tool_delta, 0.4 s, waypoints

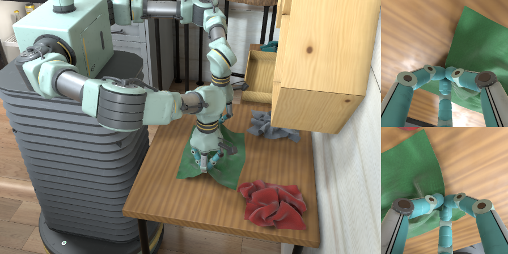R 47 784 810, 0 100 0, -95 0 -32, 0, tips 0 -9 145, 6 4 144, -5 5 143. L 99 784 1045, 1 100 0, 75 -1 -67, 1, tips 0 9 145, 7 -2 144, -9 -3 145. Base. Camera 846, 0 62 79, 100 0 0

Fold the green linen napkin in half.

R499501493500500501500t500510495i489494493m509494494 L500500492500500501499t500491495i489505493m513506493 B500500500
